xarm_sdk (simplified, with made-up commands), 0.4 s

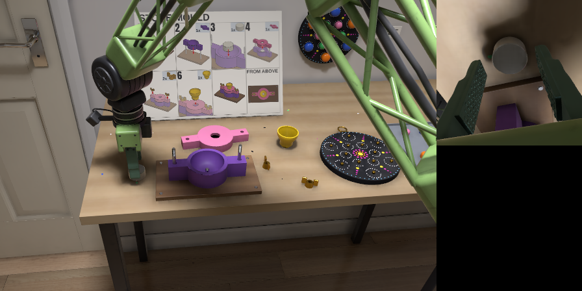R 862 213 28, 0 0 -100, 87 -49 0, 55. Base. Camera 216 464 605, 63 -48 -60, -59 -81 3
arm.set_servo_cartesian([861.7, 212.9, 28.1, 179.9, 0.2, 60.8])
arm.set_gripper_position(454)
base.move(0.0, 0.0, 0.0)

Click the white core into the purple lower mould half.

arm.set_servo_cartesian([861.9, 213.0, 12.0, 179.9, 0.1, 60.8])
base.move(0.1, 0.1, 0.0)
